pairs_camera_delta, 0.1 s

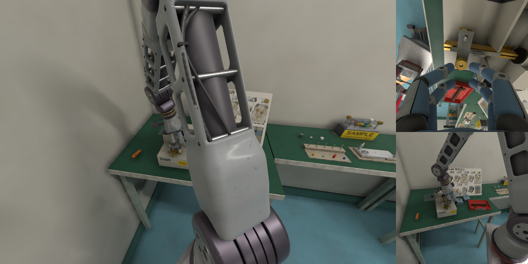R -72 48 696, 29 77 57, 0 -59 80, 26, tips 19 -21 147, 18 21 147, -18 21 147, -18 -21 146. Base. Head -50 37. Camera 1388, 0 -80 -60

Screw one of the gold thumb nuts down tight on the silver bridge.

position x=-2 y=-5 z=+6 rotation rx=+0.0 ry=-24.8 rz=-18.6 grip=+1 thumb thumb_x=+0 thumb_y=+0 thumb_z=+0 index index_x=+0 index_y=+0 index_z=+0 middle middle_x=+0 middle_y=+0 middle_z=+0 ring ring_x=+0 ring_y=+0 ring_z=+0 | base forward=+0 left=+0 turn_left=+0.0
